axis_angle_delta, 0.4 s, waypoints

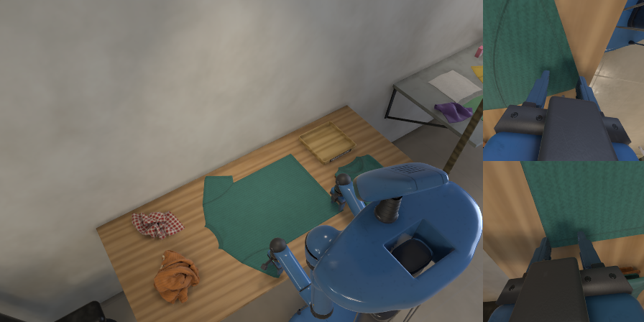R 449 -269 832, 0 0 -100, 100 0 0, 51. L 327 224 832, 0 0 -100, -100 0 0, 51. Base. Camera -378 795 2741, 56 -32 -77, -53 -85 -3

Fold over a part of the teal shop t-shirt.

right position: 0.2 -0.2 -1.7
left position: -0.2 0.7 -1.6
base: 0.0 0.0 0.0
